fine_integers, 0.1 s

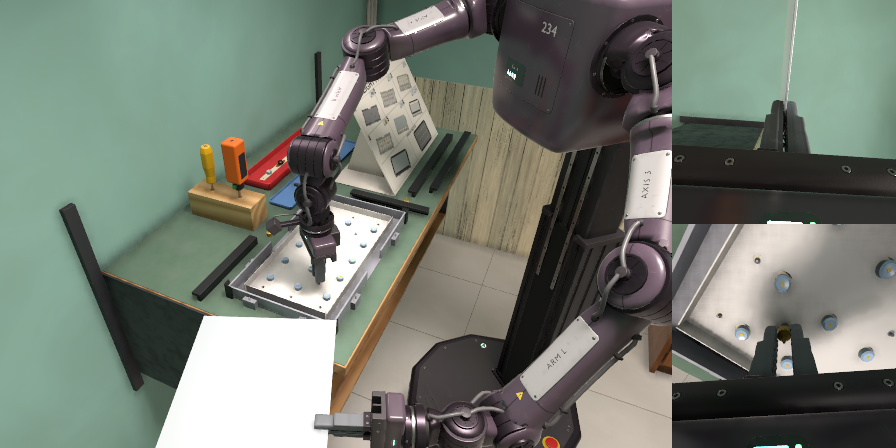R 536 -26 37, 0 0 -100, 4 -100 0, 13. L 626 335 68, 94 -34 0, 0 0 100, 1. Base. Camera 723 747 755, -23 -77 -59, -96 29 -1
53586,-2646,3696,31399,607,63,1281,62640,33473,6754,13547,9497,9550,145,0,0,0

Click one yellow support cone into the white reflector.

53548,-2712,3523,31396,598,66,36,62606,33437,6846,13468,9444,9580,0,0,1,1
